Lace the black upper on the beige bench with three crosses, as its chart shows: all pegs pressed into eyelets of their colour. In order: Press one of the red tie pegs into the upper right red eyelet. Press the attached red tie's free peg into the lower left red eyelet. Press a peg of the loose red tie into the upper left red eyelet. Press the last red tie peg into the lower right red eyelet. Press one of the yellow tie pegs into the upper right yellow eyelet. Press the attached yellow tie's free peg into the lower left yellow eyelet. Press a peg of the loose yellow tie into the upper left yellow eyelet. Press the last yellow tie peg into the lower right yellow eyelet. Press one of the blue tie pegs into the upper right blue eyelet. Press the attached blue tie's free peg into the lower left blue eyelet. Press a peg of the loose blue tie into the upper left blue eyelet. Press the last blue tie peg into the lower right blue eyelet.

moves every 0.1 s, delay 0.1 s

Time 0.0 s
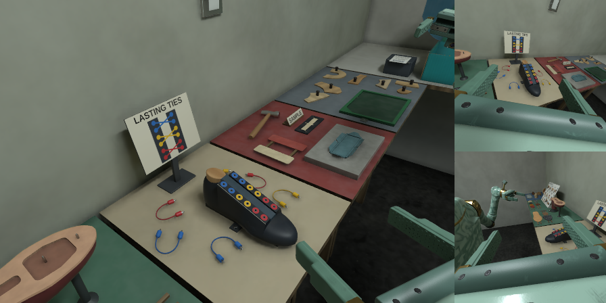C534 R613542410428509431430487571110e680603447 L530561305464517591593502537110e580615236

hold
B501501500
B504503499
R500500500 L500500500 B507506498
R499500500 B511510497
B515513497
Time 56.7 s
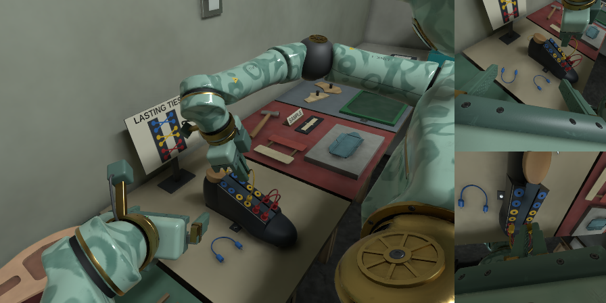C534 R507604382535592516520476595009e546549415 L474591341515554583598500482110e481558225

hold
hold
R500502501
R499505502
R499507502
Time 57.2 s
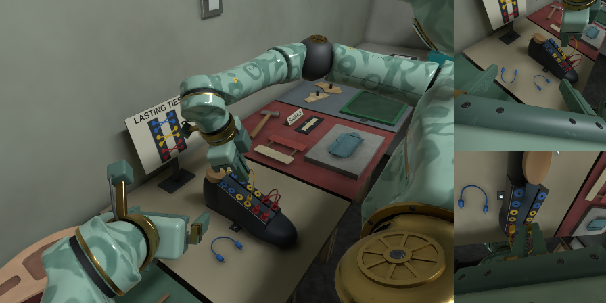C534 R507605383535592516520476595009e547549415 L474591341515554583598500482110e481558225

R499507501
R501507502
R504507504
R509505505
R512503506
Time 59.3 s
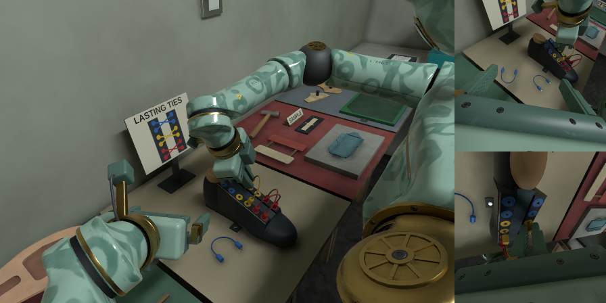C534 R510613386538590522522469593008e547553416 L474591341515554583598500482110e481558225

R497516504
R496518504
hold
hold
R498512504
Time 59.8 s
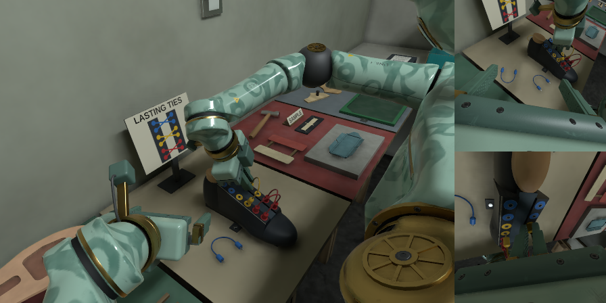C534 R510614386539590521522468592009e546554415 L474591341515554583598500482110e481558225

R499508503
R500504502
R501500501
hold
hold
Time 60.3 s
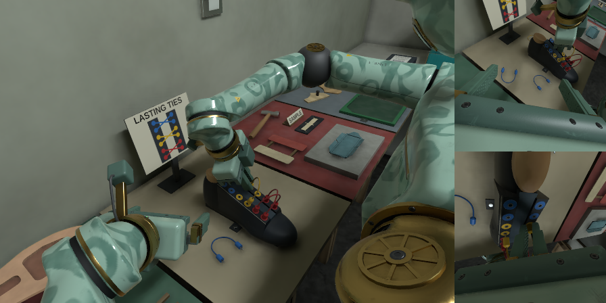C534 R510614386537590521522469593009e547554416 L474591341515554583598500483110e481558225

hold
R500499501
hold
R500500501
R500500501501500500510
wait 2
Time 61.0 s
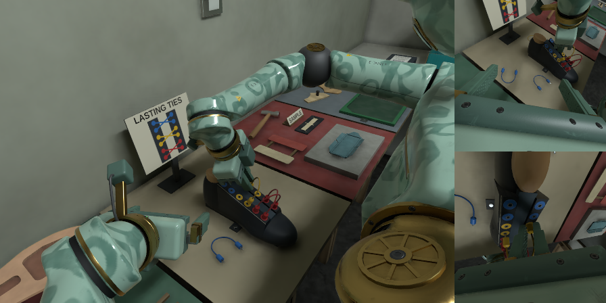C534 R510614386537590521522469593019e547554417 L474591341515554583598500482110e481558225

hold
hold
R497496499500500501500
R493492497500499501504
R490489492500499502500
R488489487500499504500
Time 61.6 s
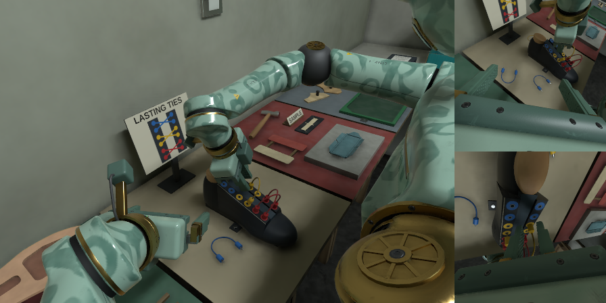C534 R508612386536591522521469593023e546553415 L474591341515554583598500482110e481558225

R490494480501498505500e493503488
R494500475501498506500e493507488
R499505476500498505500
R503506481500498504500
R508508490500499503500 L501500500
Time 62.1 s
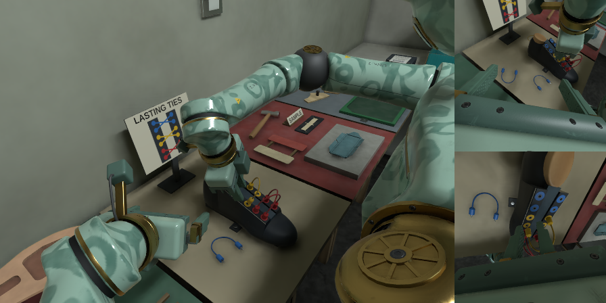C534 R504611375527593524521470593023e543553410 L474591341515554583598500482110e481558225

R511507497
R511506502
R509505502
R506503501
R503502501
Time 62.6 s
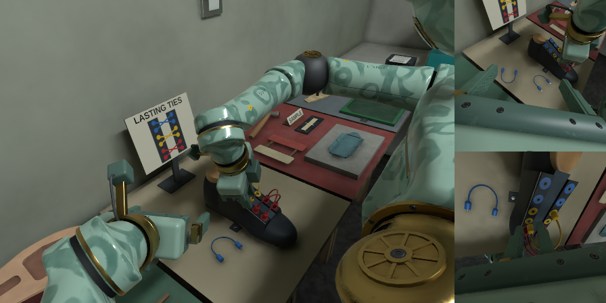C534 R509614374525594524521471593023e544557412 L474591341515554583598500482110e481558225

hold
R501500500
R501499499500500500477
hold
hold
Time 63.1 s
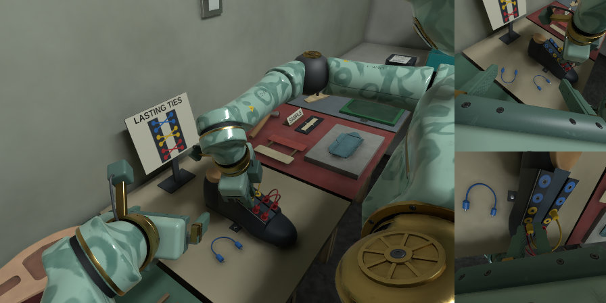C534 R509615374525594524521470593010e545557413 L474591341515554583598500482110e481558225

R500500500
R500499500
R501497500499500499500
R501495500498500498500
R500496500494500495500
R500498500490499493500
R499499501489499493500
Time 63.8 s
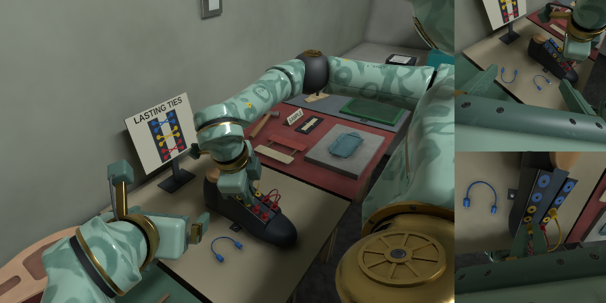C534 R509613374528594520520473594009e545557413 L474591341515554583598500482110e481558225

R499499501492500495500
R500499500496500497500
hold
hold
hold
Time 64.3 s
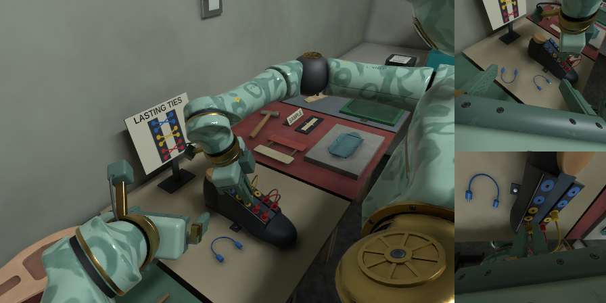C534 R509613374536593510518483597009e545558414 L474591341515554583598500482110e481558225

hold
R501499500502501500500
R501500500504501500500
R500502500504501500500
R499503500
R499504501
R499505501
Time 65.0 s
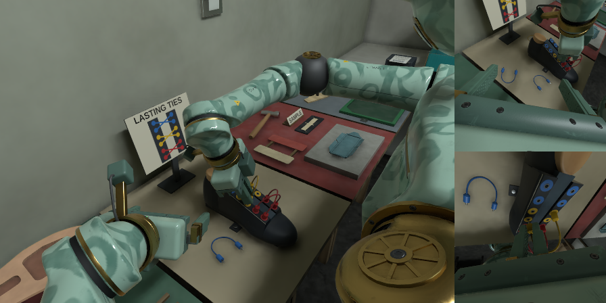C534 R509614374536592513519479596009e544557412 L474591341515554583598500482110e481558225

R499506501
R499508502
R498511503
R498513503
R497516504
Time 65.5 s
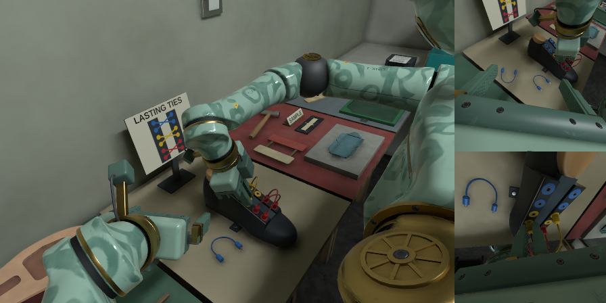C534 R508615375537592513519479596009e544558412 L474591341515554583598500482110e481558225

R497518504
hold
hold
R498511503
R499507502
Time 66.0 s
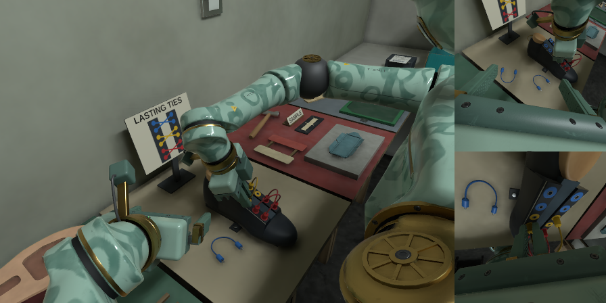C534 R508617375537592513519478596009e544559411 L474591341515554583598500482110e481558225

R500503501
R501500501
R501499501
hold
hold
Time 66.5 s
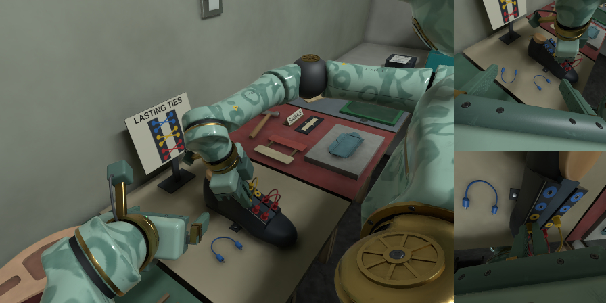C534 R508617375536592513519479596009e544559412 L474591341515554583598500482110e481558225

R500499500500500500500
hold
hold
hold
R500500501500500500510
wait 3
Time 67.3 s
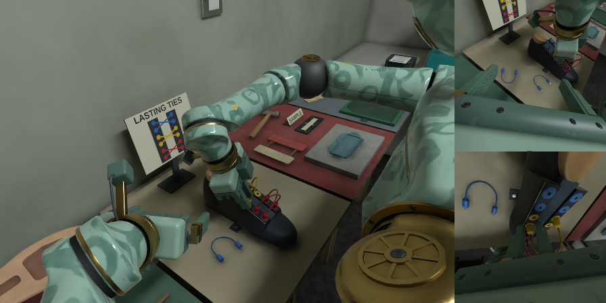C534 R508617375536592513519479596019e544559412 L474591341515554583598500482110e481558225

R500499499
R497494499
R494487498
R489479498500502500500
R487476500500506501500
R489481506501514502500e500494500
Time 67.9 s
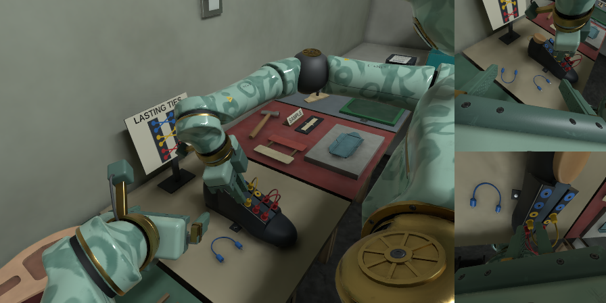C534 R504610375536592512521479596019e543555410 L474591341515554583598500482110e481558225

R494490513501522503512e505505511
R497495519502530504500
R498496521502534505500
R498497522502536505500
R497497522502536505500
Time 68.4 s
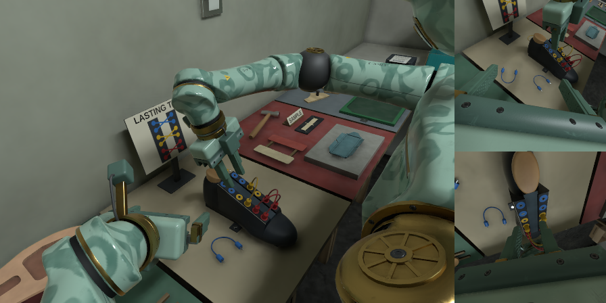C534 R501606383532595498564480574031e546556416 L474591341515554583598500482110e481558225

R496498522502536505500
R496497522502536505500
R497497523502536504500
R497497523502536504500
R496498523503536503500
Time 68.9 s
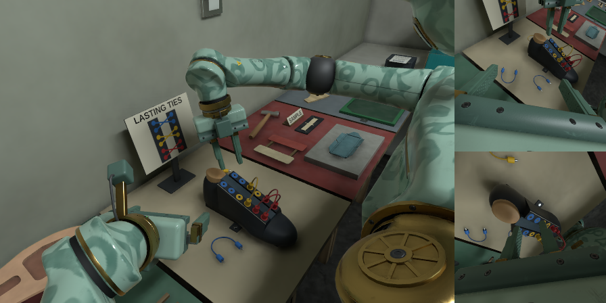C534 R499605395518597485597485519031e555563427 L474591341515554583598500482110e481558225

R496498524504536503500e514505514
R496499525504536502500e513501513
R497499525504536500500
R497499525505537499500
R498499525505536499500e508498507
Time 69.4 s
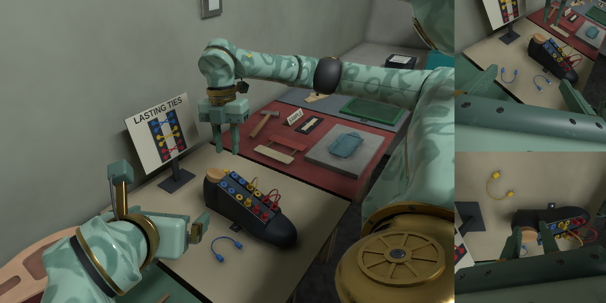C534 R497604407505599484589489455031e562566434 L474591341515554583598500482110e481558225

R498500525505536499500e507495507
R498500526505536498500e506493506
R498500525505536498500e504495504
R498499525505536498500e504493503
R498501525505536498500e503495502
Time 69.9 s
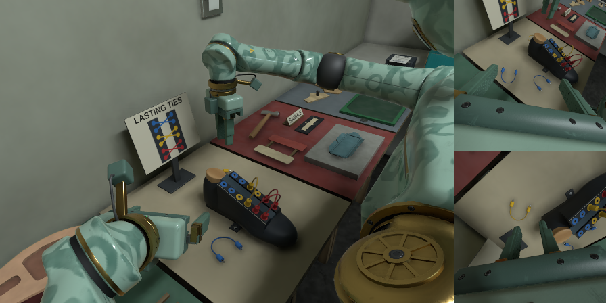C534 R496604421500600492543493410031e565565437 L474591341515554583598500482110e481558225

R498504524505535499500
R499515520504529499500
R500526514503520499500
R500534508502511499500
R499537503
